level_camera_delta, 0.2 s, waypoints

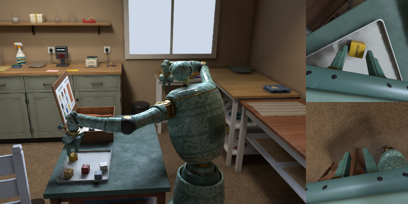R 121 664 2218, 4 99 17, 96 1 -26, 30. L -440 776 1351, -14 99 9, 57 0 82, 44. Base. Camera 834, 0 33 94, 100 -1 0

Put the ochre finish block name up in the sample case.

L500514501500500500500 B500500500
